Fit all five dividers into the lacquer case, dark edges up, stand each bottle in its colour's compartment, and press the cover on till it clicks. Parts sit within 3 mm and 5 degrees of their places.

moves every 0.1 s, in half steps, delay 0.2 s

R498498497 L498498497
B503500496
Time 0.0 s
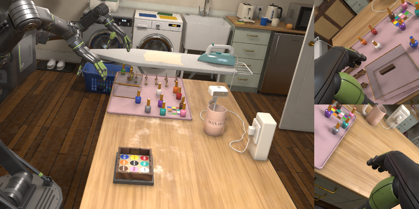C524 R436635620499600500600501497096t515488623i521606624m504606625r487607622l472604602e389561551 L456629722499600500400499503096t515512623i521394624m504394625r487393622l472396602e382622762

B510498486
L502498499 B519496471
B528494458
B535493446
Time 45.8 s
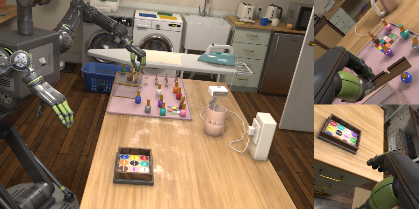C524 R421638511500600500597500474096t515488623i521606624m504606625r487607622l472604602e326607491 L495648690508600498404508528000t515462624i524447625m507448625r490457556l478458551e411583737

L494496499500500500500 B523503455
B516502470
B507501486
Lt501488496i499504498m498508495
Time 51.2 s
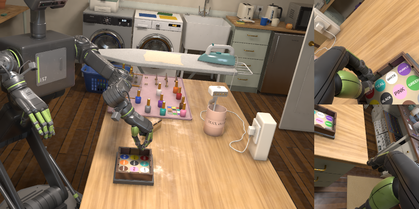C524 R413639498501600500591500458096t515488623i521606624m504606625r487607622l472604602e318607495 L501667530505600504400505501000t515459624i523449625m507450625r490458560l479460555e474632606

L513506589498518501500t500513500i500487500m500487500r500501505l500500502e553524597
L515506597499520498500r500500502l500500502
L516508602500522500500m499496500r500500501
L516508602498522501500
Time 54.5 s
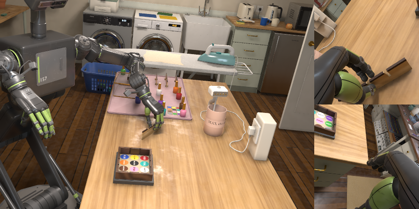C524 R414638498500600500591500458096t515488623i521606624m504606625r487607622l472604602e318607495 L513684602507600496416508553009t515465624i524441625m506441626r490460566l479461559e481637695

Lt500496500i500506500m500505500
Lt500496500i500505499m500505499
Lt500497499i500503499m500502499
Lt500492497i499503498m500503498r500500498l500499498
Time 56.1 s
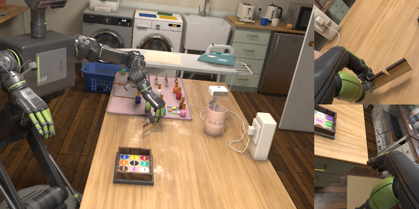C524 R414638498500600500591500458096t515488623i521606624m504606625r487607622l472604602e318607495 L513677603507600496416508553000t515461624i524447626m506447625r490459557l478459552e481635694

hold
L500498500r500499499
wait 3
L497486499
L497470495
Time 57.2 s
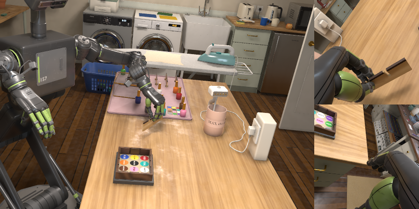C524 R414638498500600500591500458096t515488623i521606624m504606625r487607622l472604602e318607495 L512667595507600496413508548000t515461624i524447626m506447625r490458556l478458551e485635687

L481488398502476499500
L481494398501474497500
L481498400501474497500
L481496400499476498500e490496371
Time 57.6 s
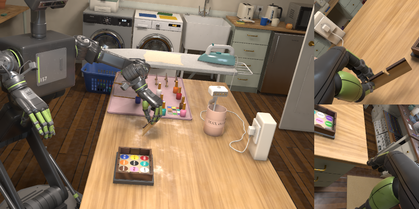C524 R414639498500600500591500458096t515488623i521606624m504606625r487607622l472604602e318607495 L509665575508600498406508533000t515461624i524447626m506447625r490458556l478458551e491638658

L481498400499476498500e480490377
L482498402501476497500e469486375
L484498401501476497500
L484498401499476498500
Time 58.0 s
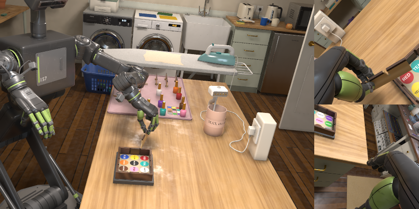C524 R413639498500600500591500458096t515488623i521606624m504606625r487607622l472604602e318607495 L504665549509600501401509513000t515461624i524448626m506447625r490458556l478458551e487636630

L483502408499478498500
L486506423499480498500e443470408
L491510449499486498500e458474442
L495510474499494498500e475482466
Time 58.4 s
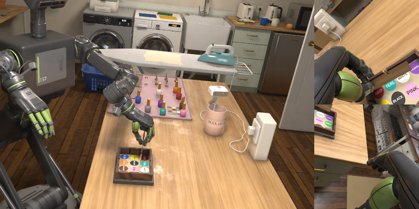C524 R413639498500600500591500458096t515488623i521606624m504606625r487607622l472604602e318607495 L501666532510599503401510498000t515461624i524448626m506447625r490458556l478458551e474631606

L498508494499498498500
hold
hold
hold
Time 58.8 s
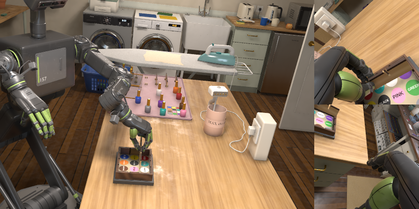C524 R414638498500600500591500458096t515488623i521606624m504606625r487607622l472604602e318607495 L501668528511599503401511494000t515461624i524448626m506447625r490458556l478458551e471629602

hold
hold
hold
L500498504
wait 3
L499506503502498499500
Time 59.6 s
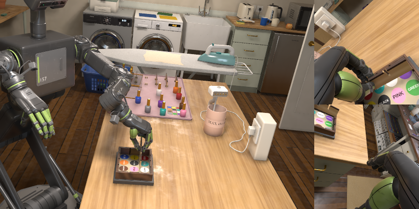C524 R413639498500600500591500458096t515488623i521606624m504606625r487607622l472604602e318607495 L501668528511599503401511494000t515461624i524447626m506447625r490458556l478458551e472630603

L499514503e494500494
L499514503501498497500e498494497
L499510503e499492498
L498504501500500500500e498492497
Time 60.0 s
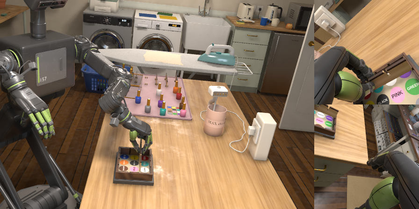C524 R413639498500600500591500458096t515488623i521606624m504606625r487607622l472604602e318607495 L501671528512599504401513493000t515461624i524448626m506447625r490458556l478458551e471629602

L500500500e497492495
L500498500e497490495
L499500498e496490493
L498508501497500499500e501494502
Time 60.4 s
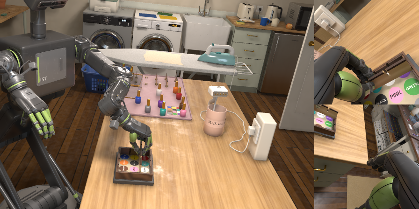C524 R414638498500600500591500458096t515488623i521606624m504606625r487607622l472604602e318607495 L501672528512599504401512493000t515461624i524448626m506447625r490458556l478458551e471627602

L498514504493500500500e507502507
L500508504
L499502503
hold
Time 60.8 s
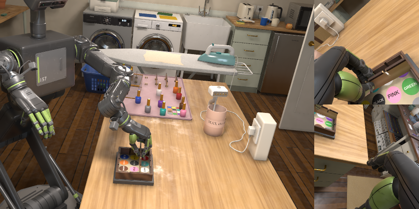C524 R413638498500600500591500458096t515488623i521606624m504606625r487607622l472604602e318607495 L501674528512599501401512493000t515461624i524448626m506447625r490458556l478458551e472627603

hold
L498508504
L499518506
L500522507498500501500t503489497i498507497r500499500
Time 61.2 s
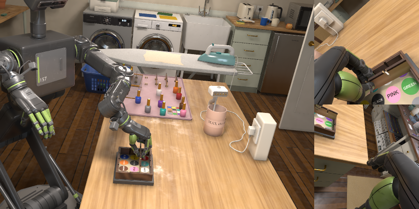C524 R413638498501600500591500458096t515488623i521606624m504606625r487607622l472604602e318607495 L501676528512599501401512493000t515461624i524448626m506447625r490458556l478458551e472628603

L500520507497500499500t502492498i499505498m500504499
L499512506t500497499i500502499m500501499
Lt500501500i500499500m500499500r500501500
L500500504t500503500i500497500m500497500r500501500
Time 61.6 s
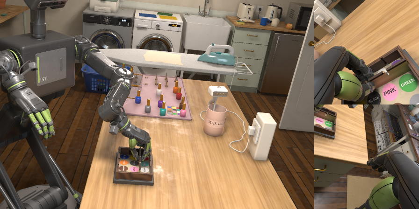C524 R413638498500600500591500458096t515488623i521606624m504606625r487607622l472604602e318607495 L501679528513599500401513493000t515462624i524447626m506446625r490457556l478458551e473630604

Lt500505500i500495500m500495500
Lt499510500i501486500m500489500r500501502l500502504
Lt500507500i500490500m500491500r500501506l500501503
Lt500504500i500494500r500501506l501502506
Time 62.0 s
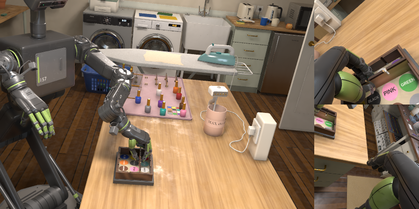C524 R414639498500600500591500458096t515488623i521606624m504606625r487607622l472604602e318607495 L501680528512599500401512493011t515467624i524441625m506441625r490458557l478459551e473631604

Lm500499500l500501503
Lr500500502
L499496503r500500502l500500502
L499484503
L499470503r500500502
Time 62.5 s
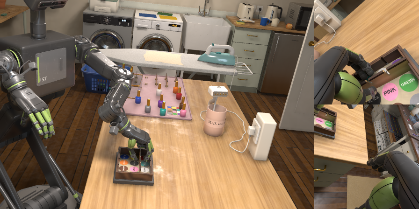C524 R413638498500600500591500458096t515488623i521606624m504606625r487607622l472604602e318607495 L501680528512599500401512493021t515471624i524435625m506436625r490459563l478461556e473630604

L499452510r500500502l500500502e512462504
L502438522t500501500i500499500m500499500e524450518
L509438554e541464545
L509452584501500502500l501500501e553480571
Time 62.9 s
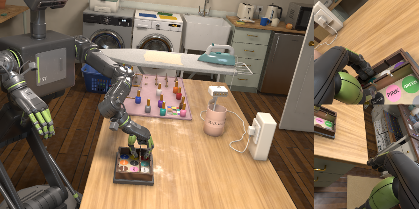C524 R413638498501600500591500458096t515488623i521606624m504606625r487607622l472604602e318607495 L501670530513599500401513493021t515471624i524435625m506436625r490459566l478461559e476624606

L513466601
L514476606
L515486607
L515490607501502502500e536486600
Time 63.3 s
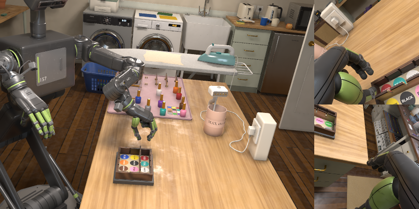C524 R414638498500600500591500458096t515488623i521606624m504606625r487607622l472604602e318607495 L504662550512599500401512493022t515472624i524434625m506435625r490459566l479461560e487621624

L513494608e529472600
L514496610e522480607
L513500608
L514502610
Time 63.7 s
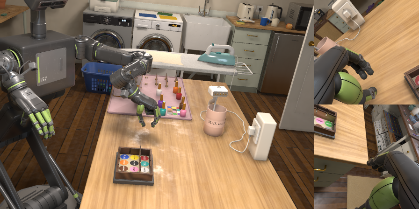C524 R413639498501600500591500458096t515488623i521606624m504606625r487607622l472604602e318608495 L507661574512599500401512494022t515472624i524434625m506435625r490459566l479461560e494618647

L516500609501500502500
L515498607
L512498607501500502500e478490614
L513500608
